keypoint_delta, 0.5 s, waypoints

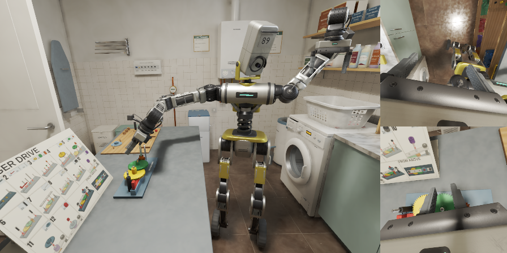R -302 371 791, -65 76 -7, -11 0 99, 32. L 597 42 837, 0 100 0, -95 0 30, 110. Base. Camera 507, -1 32 95, 100 3 0

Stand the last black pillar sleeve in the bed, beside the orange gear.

R444496680503510526520510526 L500500500500500500500500500 B500500500
